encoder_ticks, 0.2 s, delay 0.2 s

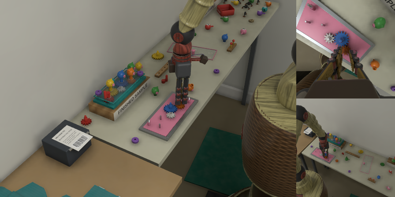R joints 5 4 41 110 4 25 -32, 459 -12 57, -1 0 -100, 39 -92 0, 21. Torso joints 208. Base. Camera 247 1080 931, 23 -75 -62, -96 -28 -2
2110,2089,2514,3304,2090,2328,1683,21,208,0,0,2048

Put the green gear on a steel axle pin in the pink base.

2174,2077,2489,3296,2086,2376,1650,26,208,0,0,2048
